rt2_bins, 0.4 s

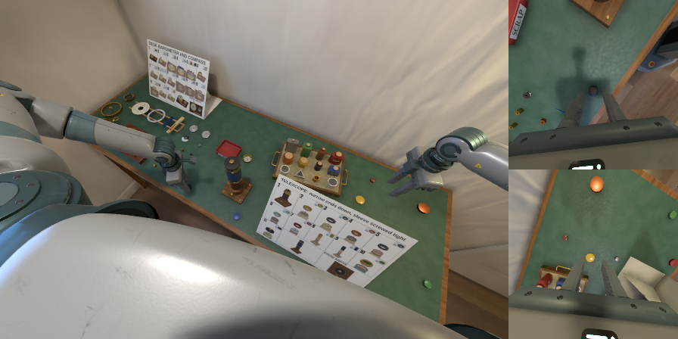R 557 -357 178, 1 0 -100, -99 -15 -1, 41. L 359 431 40, 0 0 -100, -87 -50 0, 43. Base. Camera 117 23 813, 47 17 -87, 34 -94 0

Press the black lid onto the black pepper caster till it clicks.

0 128 128 128 128 128 128 173 127 128 121 128 128 128 169 128 128 128
